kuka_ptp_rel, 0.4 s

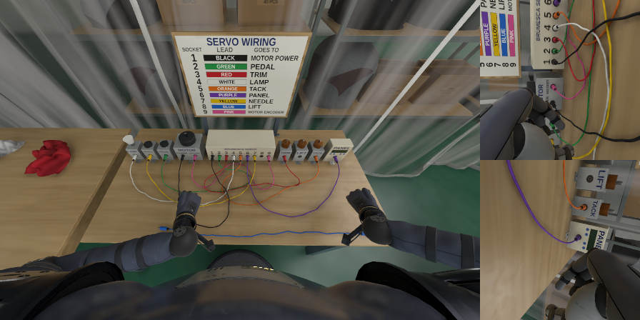R joints -11 84 -46 123 -21 -65 49, 349 -486 91, 18 -78 -60, 93 33 -15, 11, tips 15 28 124, 15 66 125, 7 43 74, -10 40 66, -21 39 60. L joints 8 45 -71 132 -37 -93 35, 348 216 94, 32 63 -71, -91 41 -5, 12, tips 15 -28 124, 16 -66 126, 6 -44 74, -10 -40 66, -21 -39 59. Torso joints 798. Base. Head 0 54. Camera 123 0 699, 58 0 -81, 0 -100 0

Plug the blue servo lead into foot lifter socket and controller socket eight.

R: PTP_REL {A1 -6.38, A2 0.73, A3 -2.64, A4 1.82, A5 -5.14, A6 -9.33, A7 20.20}
L: PTP_REL {A1 -8.01, A2 4.82, A3 2.27, A4 -0.20, A5 -3.32, A6 -4.27, A7 10.80}
L: GRIP(11.6)
